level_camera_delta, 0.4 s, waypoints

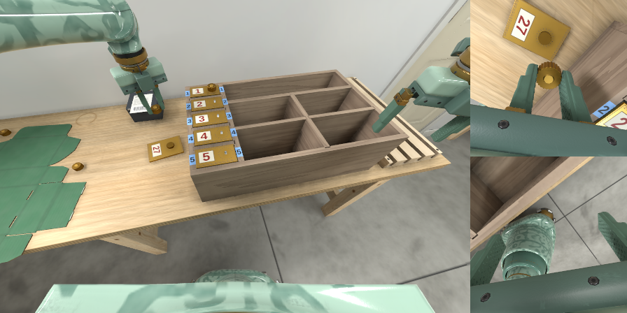R 373 262 255, -1 100 0, 98 1 -21, 110. L -237 320 409, 0 100 0, 81 0 59, 27. Base. Head 0 54. Camera 499, 0 81 58, 100 0 0

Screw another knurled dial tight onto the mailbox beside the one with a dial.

R500500500 L592461520500444499474 B500500500
